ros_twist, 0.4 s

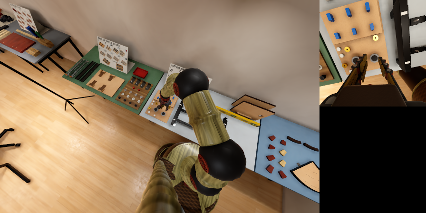R 403 357 118, 1 -1 -100, -19 -98 1, 38. Base. Camera 31 224 1055, 36 18 -92, 44 -90 0

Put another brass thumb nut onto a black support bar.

twist: {linear: {x: -0.047, y: 0.262, z: -0.011}, angular: {x: 0.01, y: 0.01, z: 1.34}}
gripper: {position: 0.038}
cmd_vel: {linear: {x: 0.000, y: 0.000}, angular: {z: 0.000}}
